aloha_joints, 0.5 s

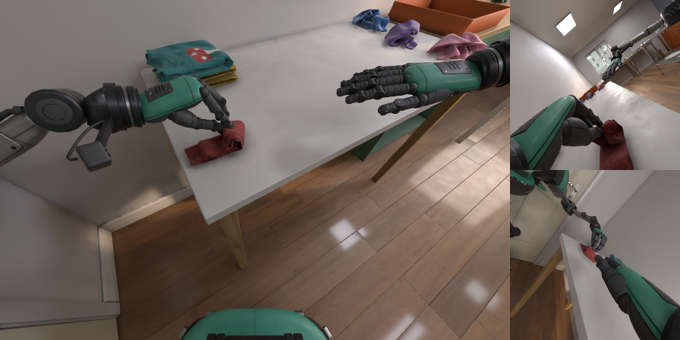R joints 94 76 -66 97 140 -71 -73, 535 -246 852, 9 37 -92, 6 92 37, 29, tips 56 104 74, 27 143 97, 4 153 102, -18 145 98, -40 123 85. L joints 62 65 -41 125 101 -31 -25, 529 63 854, 27 -55 -79, -37 70 -61, 0, tips 15 -43 125, 23 -56 127, 2 -51 127, -13 -47 121, -28 -49 110. Torso joints 82. Base. Head 0 32. Camera 245 0 1088, 60 0 -80, 0 -100 0
[1.082, 1.135, -0.711, 2.185, 1.757, -0.537, -0.430, 0.00, 0.015, -0.043, 0.125, 0.023, -0.056, 0.127, 0.002, -0.051, 0.127, -0.013, -0.047, 0.121, -0.028, -0.049, 0.110, 1.637, 1.327, -1.149, 1.693, 2.450, -1.239, -1.272, 0.31, 0.056, 0.104, 0.074, 0.027, 0.143, 0.097, 0.004, 0.153, 0.102, -0.018, 0.145, 0.098, -0.040, 0.123, 0.085, 0.082, 0.000, 0.000, 0.000, -0.001, 0.559]

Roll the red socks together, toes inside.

[0.972, 1.233, -0.701, 2.259, 1.719, -0.369, -0.412, 0.00, 0.020, -0.079, 0.106, 0.019, -0.030, 0.116, 0.005, -0.039, 0.120, -0.013, -0.047, 0.121, -0.028, -0.049, 0.109, 1.637, 1.327, -1.149, 1.693, 2.449, -1.239, -1.272, 0.30, 0.056, 0.104, 0.074, 0.027, 0.143, 0.097, 0.004, 0.153, 0.102, -0.018, 0.145, 0.097, -0.040, 0.123, 0.085, 0.082, 0.000, 0.000, 0.000, -0.001, 0.559]
